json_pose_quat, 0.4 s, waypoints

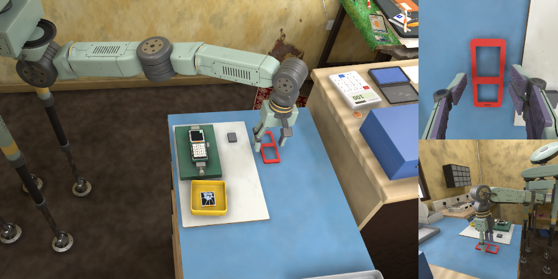R 912 -138 30, 0 0 -100, -97 -23 0, 63. Camera 738 -823 853, 0 63 -78, 99 9 7
{"arm": {"position": [0.912, -0.138, 0.030], "rotation": [0.002, 0.784, -0.621, 0.001], "gripper": 0.063}}

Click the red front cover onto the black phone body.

{"arm": {"position": [0.912, -0.138, 0.020], "rotation": [0.000, 0.781, -0.625, 0.002]}}
